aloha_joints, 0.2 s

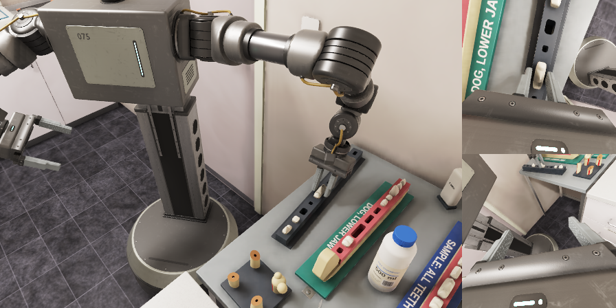R joints 62 41 -50 129 -65 23 -101, 355 -71 252, -31 79 -52, 95 28 -15, 110. L joints 108 53 118 115 65 -2 -104, 199 589 44, 29 -17 -94, -50 -87 0, 28. Torso joints 756. Base. Camera 874 498 764, -72 -18 -66, -20 98 -5
[1.893, 0.918, 2.064, 2.016, 1.140, -0.039, -1.810, 0.26, 1.078, 0.724, -0.876, 2.246, -1.142, 0.406, -1.757, 1.00, 0.756, 0.000, 0.000, 0.000]

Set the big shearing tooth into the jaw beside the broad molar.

[1.895, 0.916, 2.061, 2.017, 1.142, -0.037, -1.809, 0.00, 1.078, 0.724, -0.876, 2.246, -1.142, 0.406, -1.757, 1.00, 0.756, 0.000, 0.000, 0.000]
